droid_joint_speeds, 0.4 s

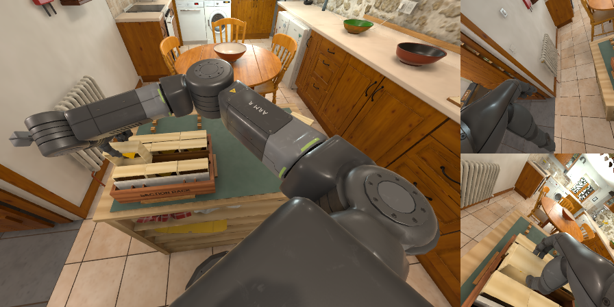R joints 94 3 -97 81 52 -98 107, 549 16 212, 13 -8 -99, 85 -50 15, 41, tips 15 18 124, 23 74 125, 6 74 125, -9 40 59, -20 38 57. L joints -14 128 36 76 119 -76 9, 459 430 530, 0 -1 -100, -100 0 0, 96, tips 15 12 123, 21 -106 124, 4 -106 125, -13 -107 122, -28 -104 102. Torso joints 367. Base. Head -38 50. Camera 54 -44 604, 50 -39 -77, -61 -79 0

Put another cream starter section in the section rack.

[-0.03, 0.03, 0.02, -0.03, 0.02, 0.06, -0.06, 0.73, 0.000, 0.000, 0.000, 0.000, 0.000, 0.000, 0.000, 0.000, 0.000, 0.000, 0.000, 0.000, 0.000, 0.000, 0.000, 0.00, 0.00, 0.00, 0.00, 0.00, 0.00, 0.00, 0.00, 0.000, 0.000, 0.000, 0.000, 0.000, 0.000, 0.000, 0.000, 0.000, 0.000, 0.000, 0.000, 0.000, 0.000, 0.000, 0.000, 0.000, 0.000, 0.000, 0.00, 0.00]
